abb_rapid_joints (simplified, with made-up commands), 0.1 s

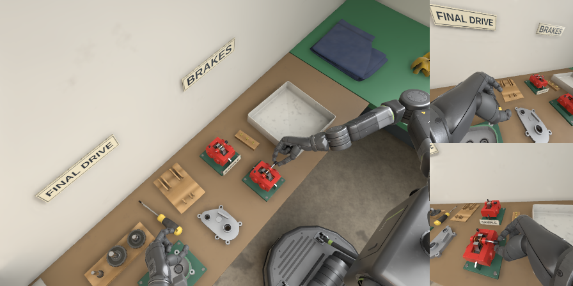R joints 69 56 -79 127 -145 44 -73, 454 -60 908, 5 72 -69, 100 -7 0, 3, tips 15 34 124, 16 58 126, 6 45 63, -10 43 57, -22 42 51. L joints 45 82 -33 91 127 -52 3, 496 387 1015, 5 -71 -71, -99 5 -12, 31, tips 15 -15 125, 15 -78 125, 7 -43 74, -10 -40 66, -21 -39 59. Torso joints 245. Base. Camera 311 411 1904, 32 -33 -89, -73 -68 -1
T_ROB_R: MoveAbsJ [69.0,55.7,-79.1,127.1,-145.2,44.1,-73.1], v10, fine, tool0;
T_ROB_R: g_MoveTo 2.8;
T_ROB_R: Set_thumb [15.2,33.9,124.3];
T_ROB_R: Set_index [15.9,58.3,125.8];
T_ROB_R: Set_middle [6.4,45.1,63.2];
T_ROB_R: Set_ring [-10.0,42.7,56.5];
T_ROB_R: Set_little [-21.9,42.0,51.0];
T_ROB_L: MoveAbsJ [45.1,82.3,-32.7,91.1,126.7,-51.9,3.0], v10, fine, tool0;
T_ROB_L: g_MoveTo 30.5;
T_ROB_L: Set_thumb [14.8,-15.3,124.6];
T_ROB_L: Set_index [14.8,-78.4,125.4];
T_ROB_L: Set_middle [6.6,-43.3,73.7];
T_ROB_L: Set_ring [-9.7,-40.1,65.9];
T_ROB_L: Set_little [-21.3,-39.2,59.1];
Set_torso [245.3];
Set_base [0.0,0.0,0.0];

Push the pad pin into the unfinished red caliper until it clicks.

T_ROB_R: MoveAbsJ [68.9,59.8,-79.8,127.8,-142.1,38.4,-76.9], v200, fine, tool0;
T_ROB_R: g_MoveTo 4.5;
T_ROB_R: Set_thumb [14.6,32.7,124.2];
T_ROB_R: Set_index [15.4,61.1,125.7];
T_ROB_R: Set_middle [6.4,45.0,63.8];
T_ROB_R: Set_ring [-10.1,42.8,56.5];
T_ROB_R: Set_little [-21.5,42.0,50.8];
T_ROB_L: MoveAbsJ [45.1,82.3,-32.7,91.2,126.6,-51.8,3.0], v10, fine, tool0;
T_ROB_L: g_MoveTo 30.4;
T_ROB_L: Set_thumb [14.7,-15.4,124.6];
T_ROB_L: Set_index [14.8,-79.0,125.5];
T_ROB_L: Set_middle [6.6,-43.2,73.5];
T_ROB_L: Set_ring [-9.8,-40.0,66.0];
T_ROB_L: Set_little [-21.1,-39.2,59.1];
